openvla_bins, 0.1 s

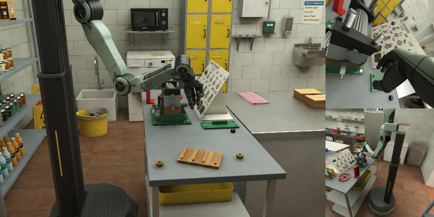R 161 -23 1511, 16 95 28, 41 -32 85, 40, tips 20 26 148, 31 86 150, 8 86 150, -14 49 79. Base. Camera 1460, 0 -94 -33

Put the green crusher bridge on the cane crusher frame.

128 135 130 128 128 128 89 128 128 128 128 128 128 128 128 128 128 128 128 128 128 128
